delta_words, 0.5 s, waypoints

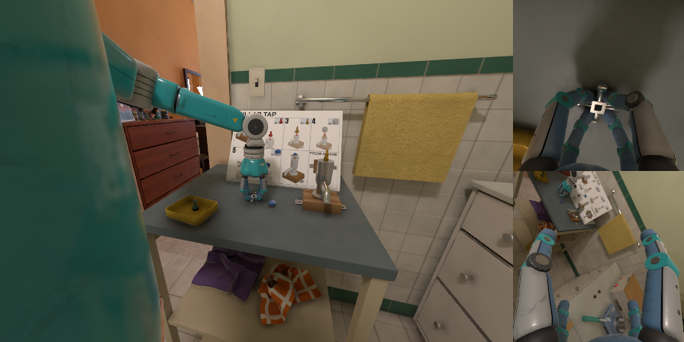R 452 -207 -201, -13 40 90, 97 -11 19, 126, tips 0 -73 123, 72 0 123, 0 72 123, -72 0 123. L -8 253 480, -1 100 -1, 73 1 68, 20, tips 0 16 123, 17 0 123, 0 -17 123, -16 0 123. Head 55 19. Camera 267, 0 33 94, 100 0 0

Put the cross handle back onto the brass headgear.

R right 0 L right 24 up 109 near 3 tipaway 6 cw 1 tipright 5 close 16t500490495i485500492m500515492r517500491
